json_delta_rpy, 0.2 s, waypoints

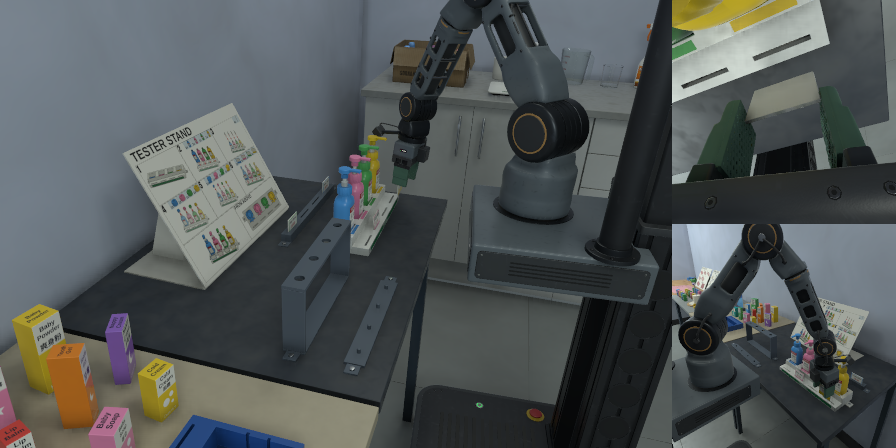R 350 -251 88, 10 -2 -99, -26 -97 -1, 52. Base. Camera 229 1121 609, 19 -88 -44, -97 -22 2

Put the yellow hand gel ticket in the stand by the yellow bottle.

{"arm": {"position": {"x": 0.0, "y": 0.0, "z": -15.1}, "rotation": {"roll": -0.2, "pitch": -0.1, "yaw": 0.0}, "grip": 0.47}}
